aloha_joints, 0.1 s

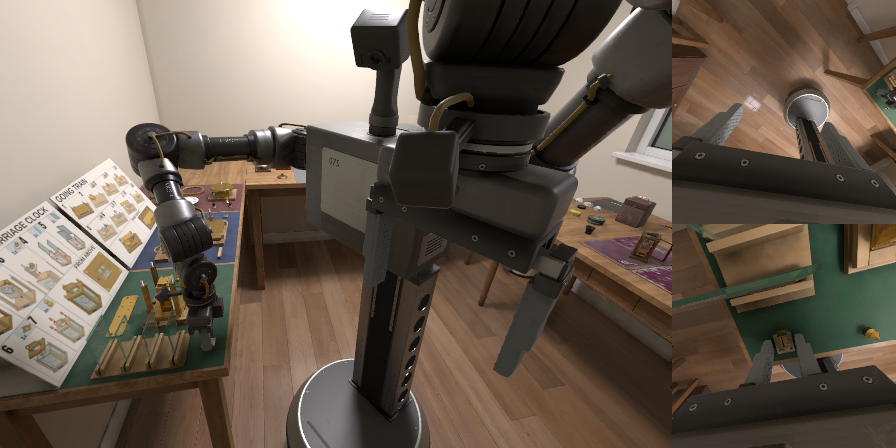R joints 96 16 -126 109 -55 -5 30, 455 -144 28, 1 0 -100, -49 -87 -1, 30. L joints -15 147 34 103 -80 54 134, 425 376 478, 0 0 -100, 0 -100 0, 110. Torso joints 738. Base. Camera 618 461 647, -61 -64 -46, -74 67 5
[-0.269, 2.564, 0.598, 1.794, -1.394, 0.935, 2.338, 1.00, 1.682, 0.272, -2.196, 1.909, -0.967, -0.090, 0.519, 0.28, 0.738, 0.000, 0.000, 0.000]

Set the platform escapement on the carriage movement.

[-0.269, 2.564, 0.598, 1.794, -1.394, 0.935, 2.338, 1.00, 1.682, 0.271, -2.196, 1.908, -0.967, -0.090, 0.519, 0.24, 0.738, 0.000, 0.000, 0.000]
